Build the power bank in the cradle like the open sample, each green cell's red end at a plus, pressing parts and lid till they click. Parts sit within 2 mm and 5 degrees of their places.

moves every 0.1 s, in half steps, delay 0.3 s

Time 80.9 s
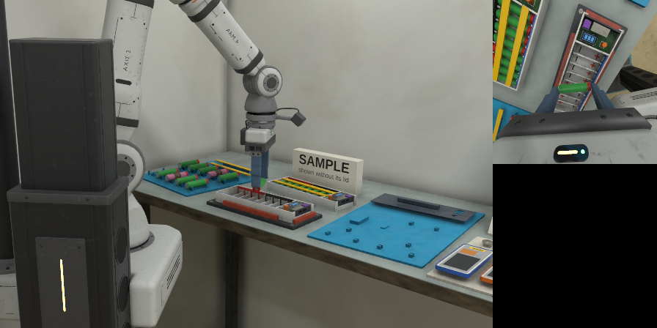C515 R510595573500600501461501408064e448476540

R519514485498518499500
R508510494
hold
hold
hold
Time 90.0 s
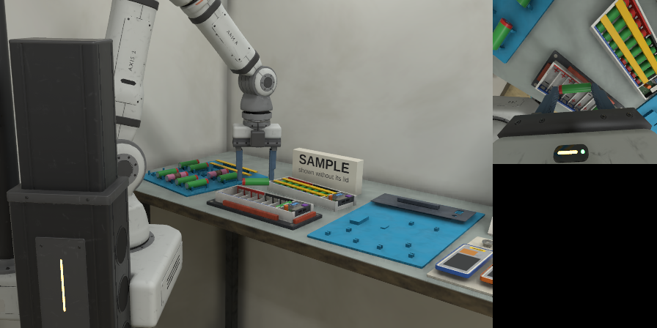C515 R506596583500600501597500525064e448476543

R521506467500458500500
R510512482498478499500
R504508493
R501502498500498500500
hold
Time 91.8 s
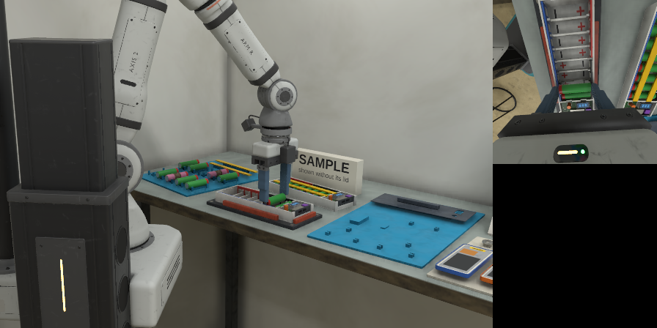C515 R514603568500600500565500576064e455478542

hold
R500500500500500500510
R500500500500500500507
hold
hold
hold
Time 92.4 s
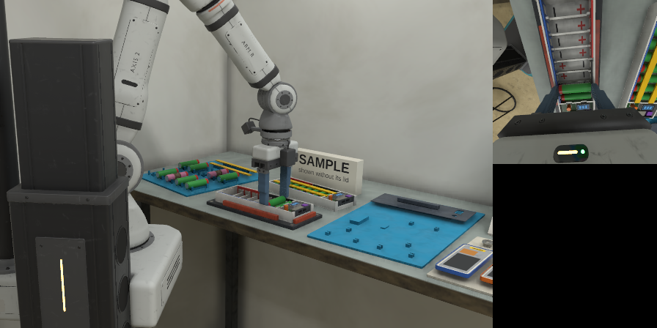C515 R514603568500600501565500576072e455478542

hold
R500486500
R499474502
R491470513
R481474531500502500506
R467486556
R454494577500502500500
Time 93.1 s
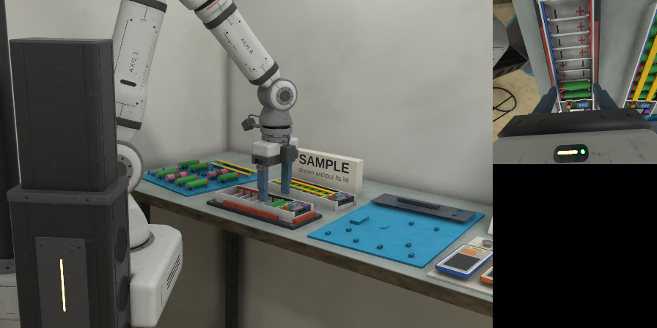C515 R514600569500600501565500576071e451477541

R445498593500504500500
R439498603500506500500
R435498608
R435496611502504501500
R434498609502506501500
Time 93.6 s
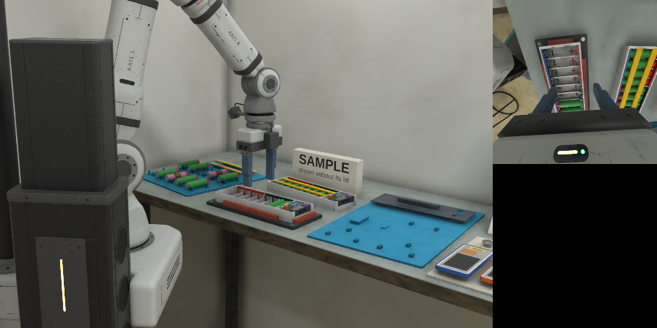C515 R502597588501600500567500574071e447476546

R435498608502506501500
R436498609502504501500
R435498611502504501500
R434498609502504501500
R434498609502504501500
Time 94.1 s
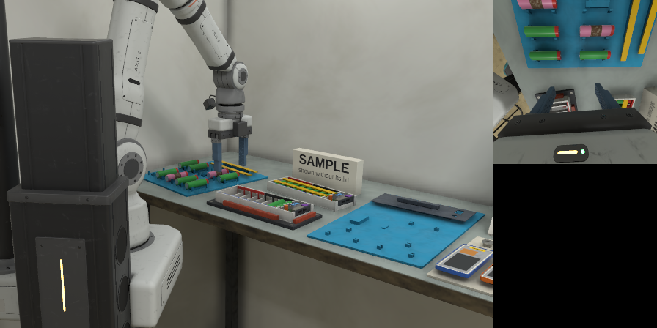C515 R484596617501600500570500571077e446479558

R434498609502506501500
R435498608502506501500
R443498599502504501500
R452498583502504501500
R466500558
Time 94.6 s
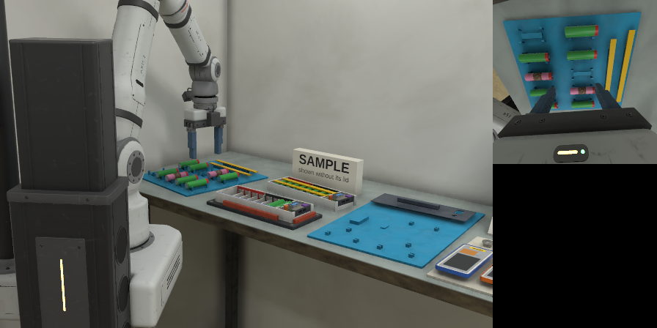C515 R466595647501600499573500568077e443485575

R480500535
R491500516
hold
hold
R500498500
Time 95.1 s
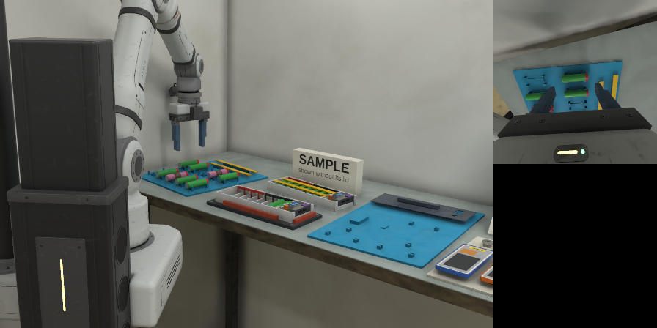C515 R456595663500600500575500566077e441490585

hold
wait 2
R500512500
R500524500
R500536500
R500542500
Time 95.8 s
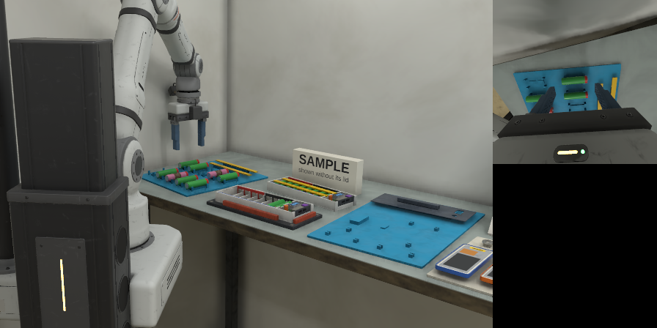C515 R456595664500600500575500566077e441490585

R498536499
R500524500
R500512500
hold
hold
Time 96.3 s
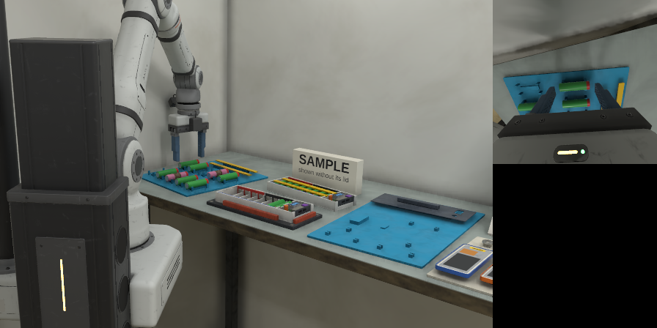C515 R456604664500600500575500566077e441493589

R500498497500500500463
hold
hold
hold
hold
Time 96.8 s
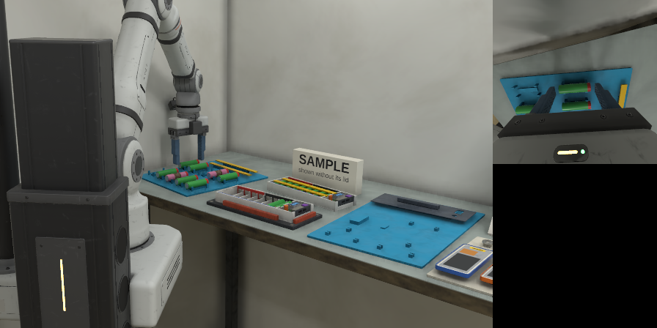C515 R456605664500600500575500566069e442493589

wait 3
R500488500
R501474498500502500500
R508464488500512500500
R517464472500526500500
R528474453500544500500
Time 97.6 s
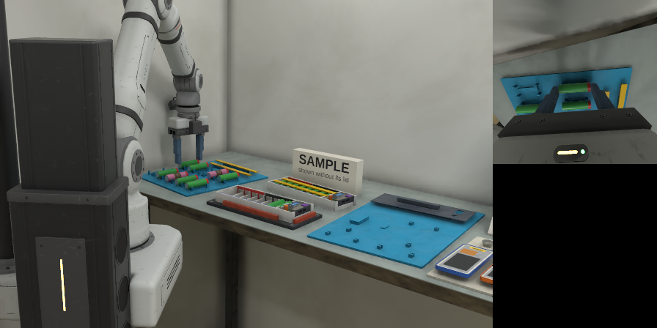C515 R456604664500600500575500566064e441492588

R538488435500560500500
R548496417498576499500
R553498406498586499500
R555498404500588500500
R556496403500590500500
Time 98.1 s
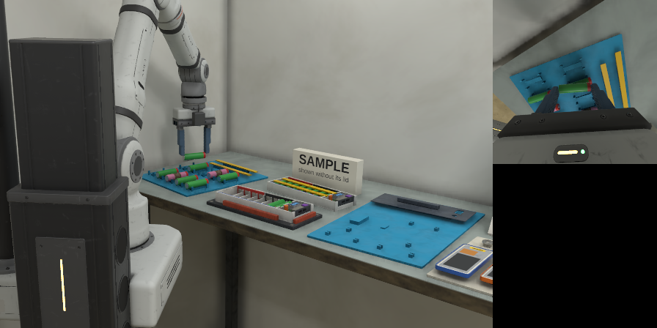C515 R463598652500600500595500532064e443485576

R556496403498590499500
R556496403498590499500
R557498404499590502500
R557498404500590500500
R557496404498590499500
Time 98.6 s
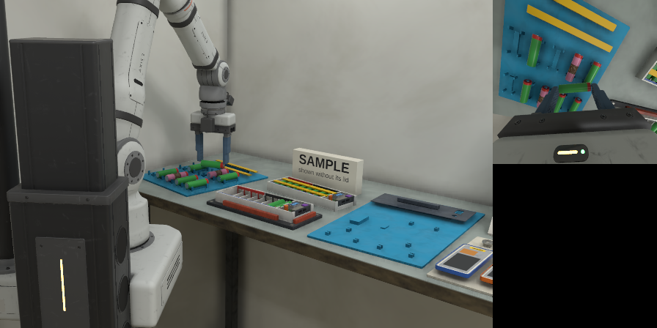C515 R478597625500600501586500450064e446479559

R556496403498590499500
R557498404498590499500
R557498404498590499500
R556496406497588500500
R553496409497584500500
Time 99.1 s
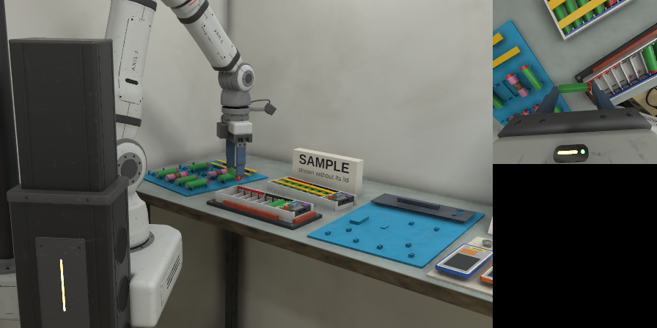C515 R494596599500600501518501402064e446476547

R546498423498570499500
R534500442498554499500
R523506464498534499500
R513512482498516499500
R504510493500506500500
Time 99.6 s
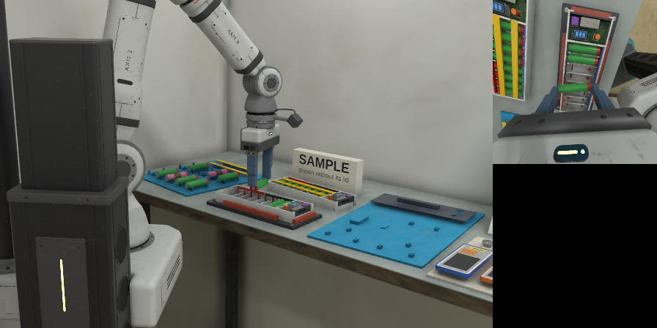C515 R508596575500600501445501416064e447476541

hold
hold
hold
hold
hold
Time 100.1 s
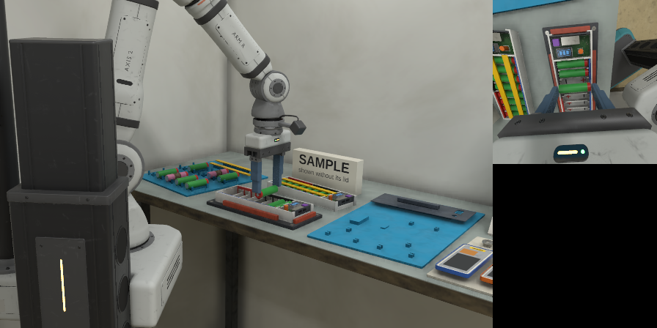C515 R510598572500600500436500423064e449476541

hold
R502506501
R502512501
R500518500
R500518500
R500516500
R500514500
R500508500
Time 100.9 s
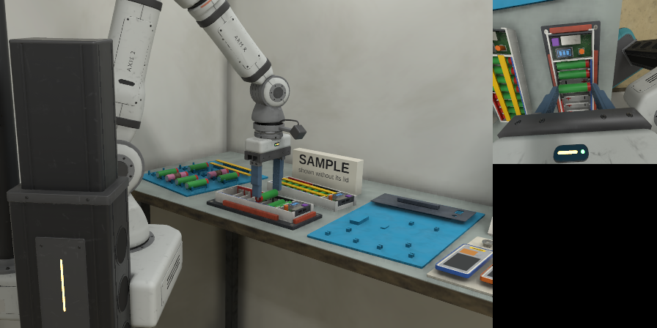C515 R510601572500600500436500423064e451477542

hold
hold
R500500500500500500510
R500500500500500500507
hold
hold
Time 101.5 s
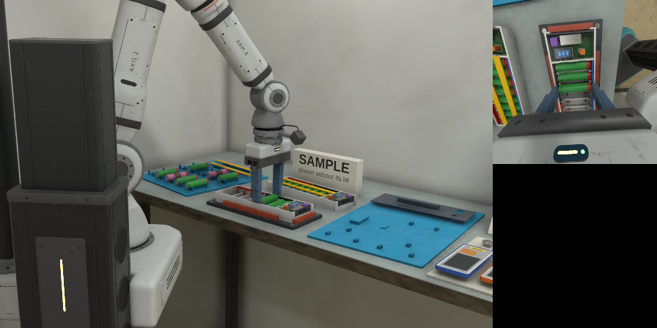C515 R510603572500600500436500423064e453477543

hold
hold
R500488500
R499474502
R491470513
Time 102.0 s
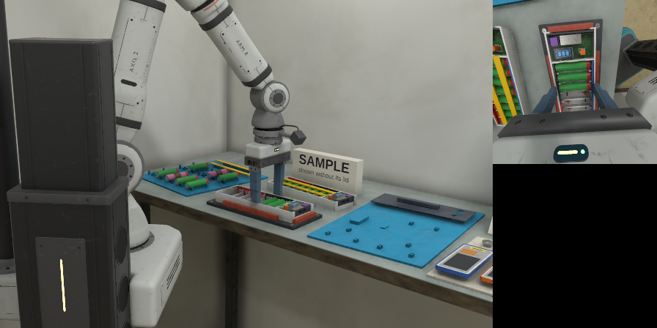C515 R510603572500600500436500423071e453477543

R484476531500502500506
R471484554
R460494574500504500500
R449498591500506500500
R443498604
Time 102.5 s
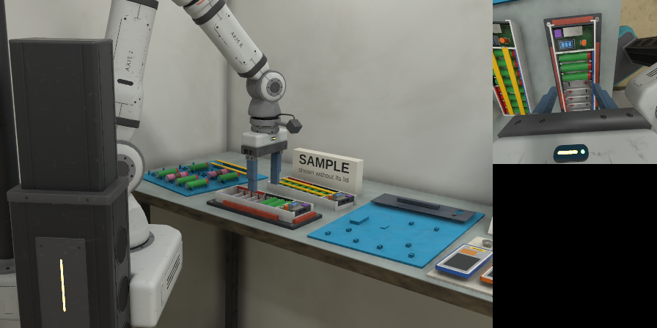C515 R506597578500600500435500424077e447476542

R439498609502504501500
R439496609502506501500
R439496609502506501500
R441498610502506501500
R441498610502506501500
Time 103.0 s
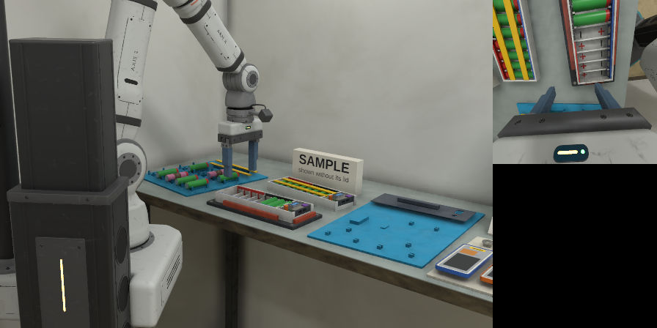C515 R491596606501600500431500427077e446477551

R439498609502506501500
R439498609502506501500
R441498607
R448498598502504501500
R454498582502504501500
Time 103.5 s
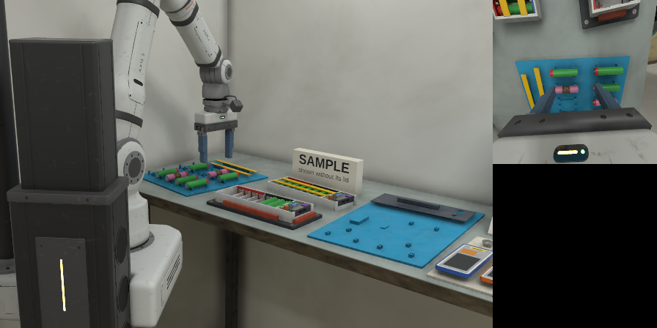C515 R474595635500600500427500431077e445482567

R468498557502504501500
R481500537
R491500516
hold
hold
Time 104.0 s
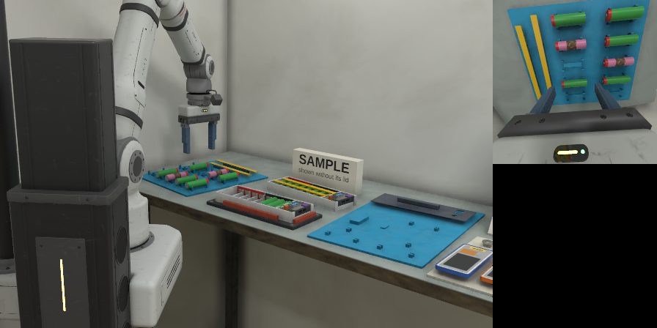C515 R464595655500600500425500434077e443487579

hold
hold
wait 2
R500510500
R501522498
R501536498
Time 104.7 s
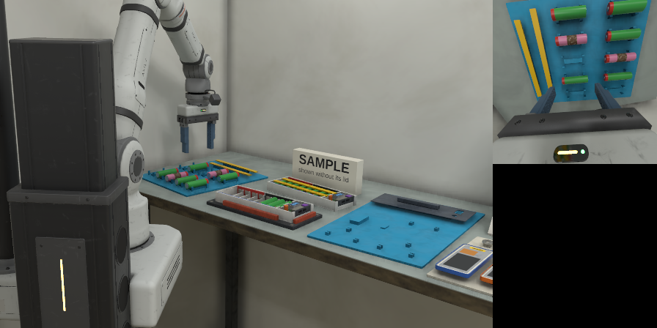C515 R463595655500600500425500434077e443487579

R500542500
R500536500
R500526500
hold
R500502500
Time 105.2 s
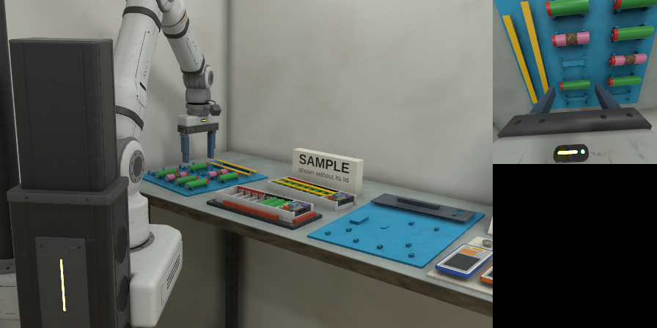C515 R463604655500600500425500434077e444489583

R500500500500500500463
hold
hold
hold
hold
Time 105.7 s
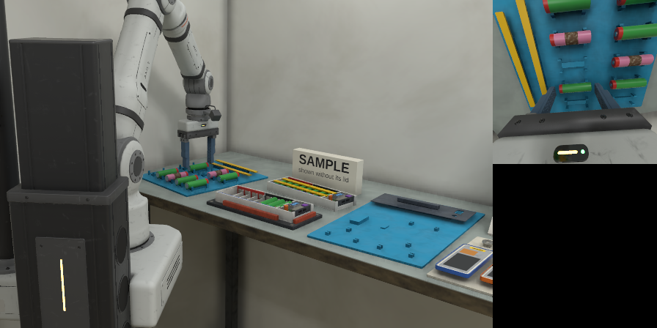C515 R463606655500600500425500434067e445490584

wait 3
R500486500
R501472496500498500500
R508468485500484500500
R514474472500466500500
R525484453500446500500
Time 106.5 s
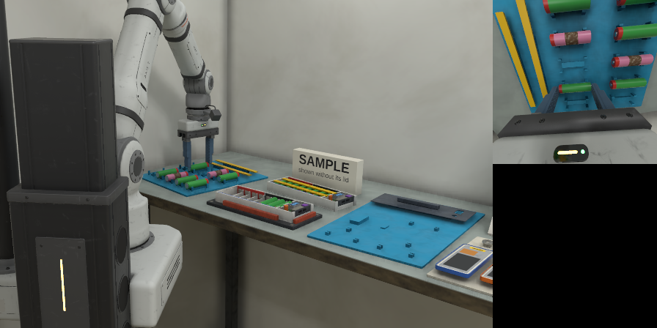C515 R463604655500600500425500433064e444489582

R534490437500428500500
R539494425498414499500
R542494422498406499500
R541496419500404500500
R543496418500404500500
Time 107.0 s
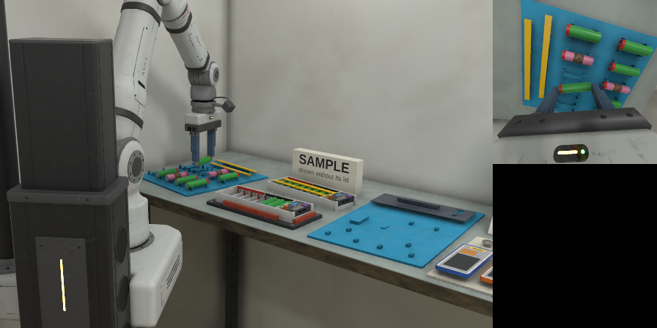C515 R470599643500600500464500407064e445484572

R541496419498404499500
R541496419498404499500
R543496421498404499500
R543494421498404499500
R541496419498404499500
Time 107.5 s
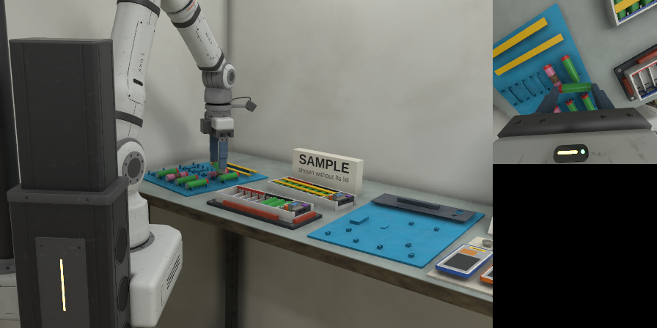C515 R481598621500600501552501415064e446479558

R543496418497404500500
R543496418498404499500
R543496421498404499500
R543496421498404499500
R542496422498408499500
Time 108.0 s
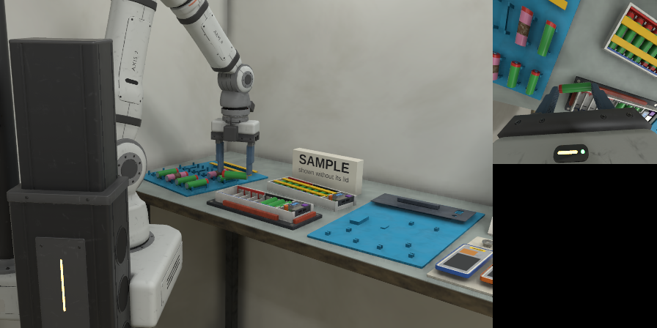C515 R493597599500600500599500489064e446476547

R535496432498420499500
R528498447498434499500
R519506466498458499500
R510512482500478500500
R504508493
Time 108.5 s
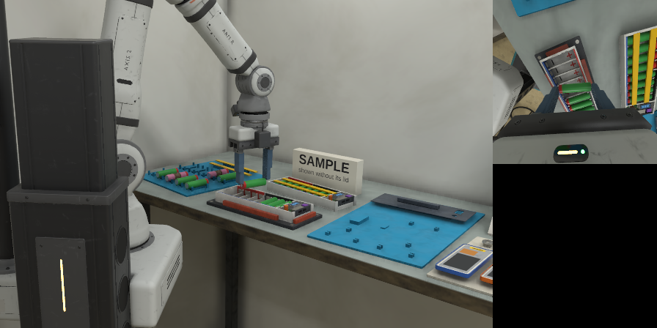C515 R504596579500600501576499565064e445476541

R501502498
hold
R500500500500498500500
hold
hold
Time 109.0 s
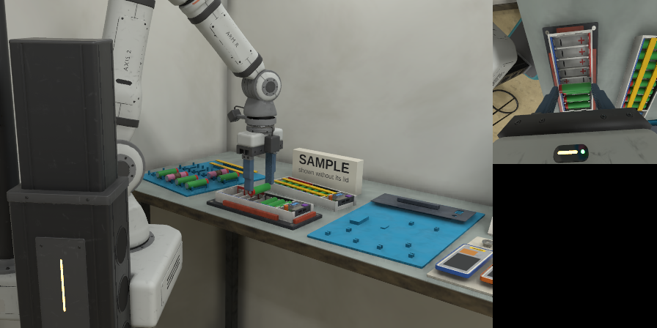C515 R506598575500600500565499576064e446476541

hold
R502506501
R502514501500498500500
R500518500
R500520500
R500518500
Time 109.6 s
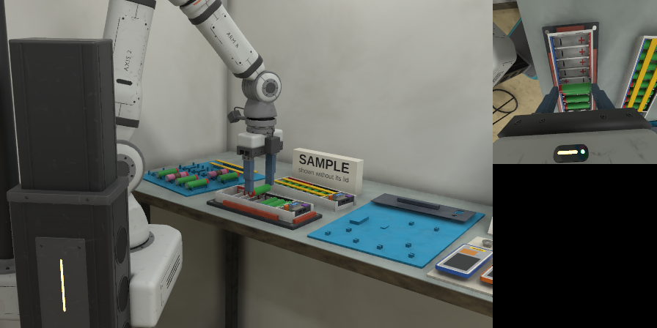C515 R506599575500600500564500577064e448476542

R500514500
hold
R500502500
hold
hold
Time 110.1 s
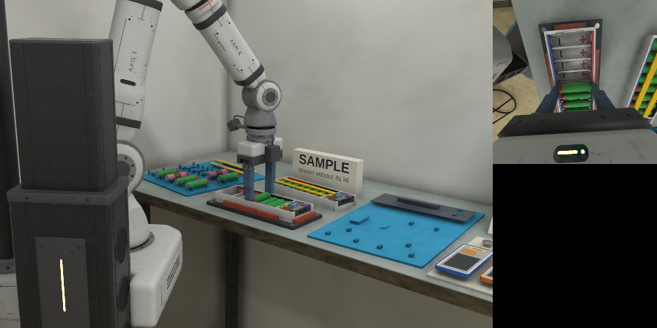C515 R506603575500600500564499577064e451477543

hold
R500500500500500500510
R500500500500500500507
hold
hold
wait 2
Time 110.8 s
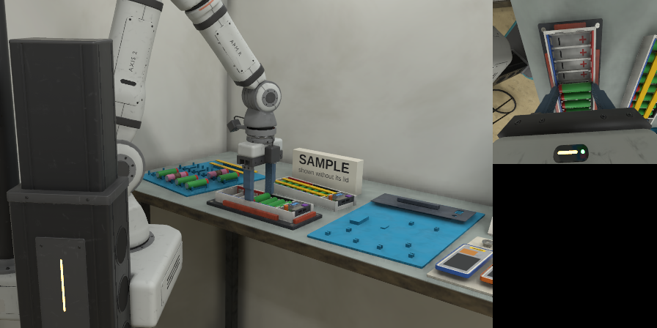C515 R506604575500600500564499577071e451477543

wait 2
R500486500
R499472502
R494470516
R488476538500502500506
R479484564500506500500
R469492587500508500500
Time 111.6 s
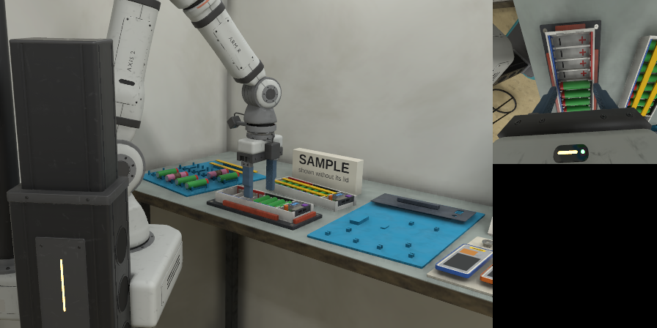C515 R505600576500600501564499577071e448476542

R463496606500508500500
R458496618500510500500
R456494621502510501500
R457494619502510501500
R462496610502510501500
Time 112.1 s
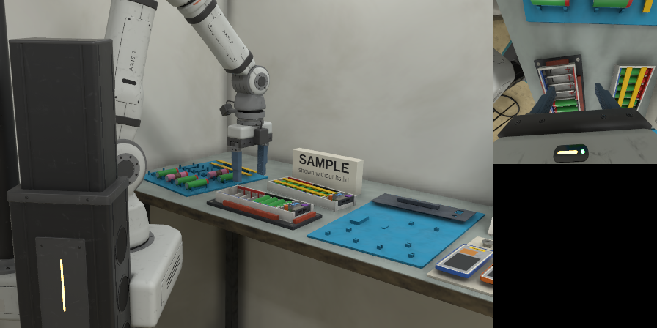C515 R498596598501600500568500573077e448477550

R466496593502508501500
R476498567
R486498541502502501500
R494500519
hold
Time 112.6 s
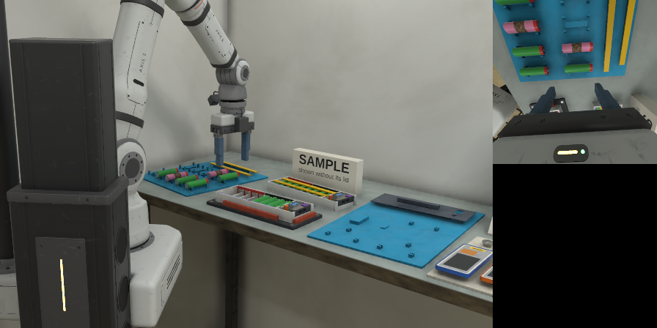C515 R487595626501600500574500567077e449481563

hold
hold
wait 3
R500510500
R500522500
R500534500
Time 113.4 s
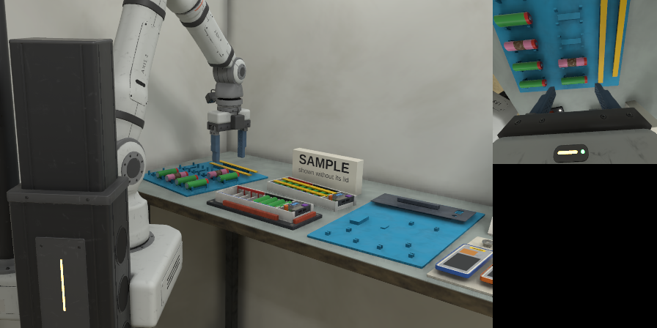C515 R486595630500600500575500567077e449481565

R498540499
R500536500
R500526500
R500512500
hold
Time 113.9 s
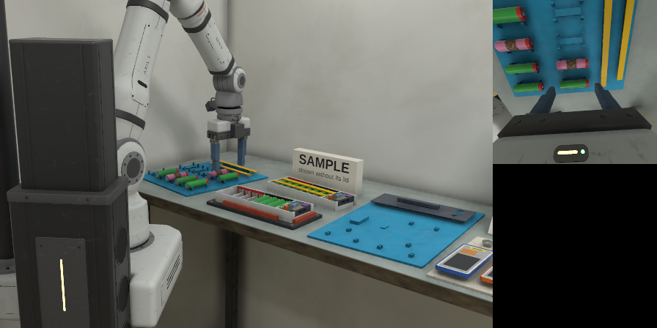C515 R486603630500600500575500567077e452484569

hold
R500500500500500500463
hold
hold
hold
hold
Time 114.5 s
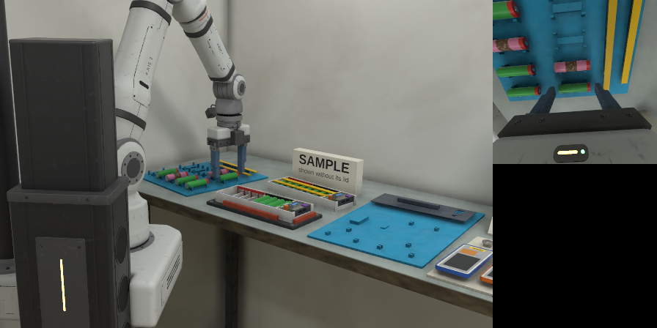C515 R486605630500600500575500567076e452484570

hold
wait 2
R500486500
R501472496
R506468481500498500500
R512472462500496500500
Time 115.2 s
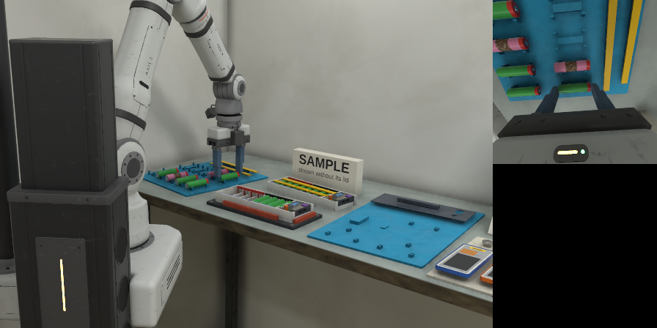C515 R486605630500600500575500567064e452484569

R518480436500494500500
R527488412498492499500
R533490393498492499500
R535490384500492500500
R534490379500490500500
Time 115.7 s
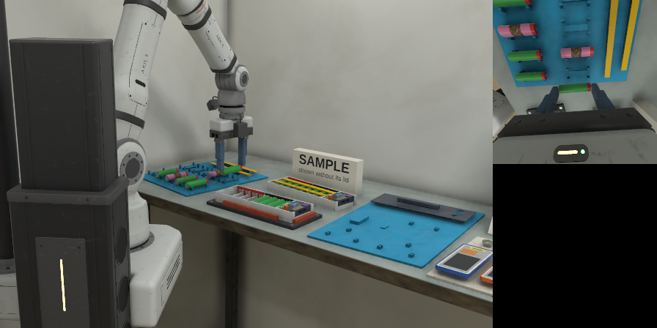C515 R489598619500600501572500569064e449480558

R535492381498490499500
R530494399497492500500
R523496422497494500500
R515504452498496499500
R508512475
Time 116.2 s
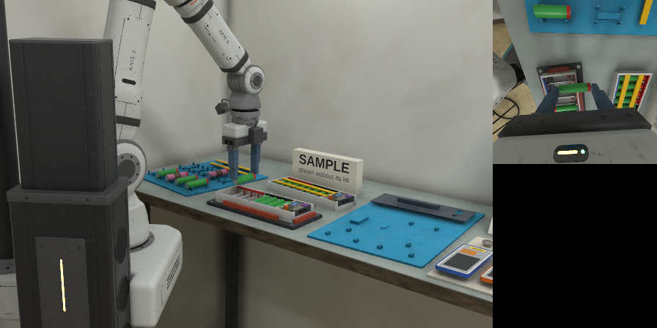C515 R498596588500600501566499575064e445476543

R504510490498498499500
hold
hold
hold
hold
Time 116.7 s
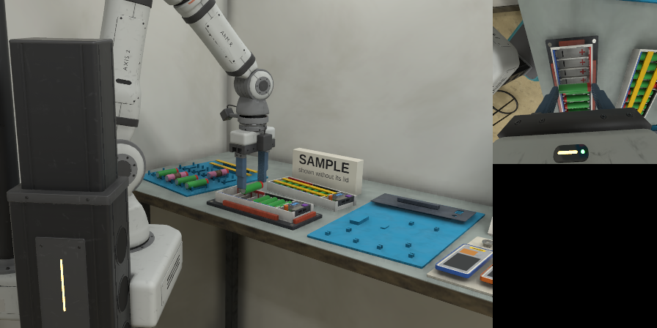C515 R501598579500600500564500577064e445475541

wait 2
R502506501
R502514501500502500500
R502518501
R499518502
R499518502
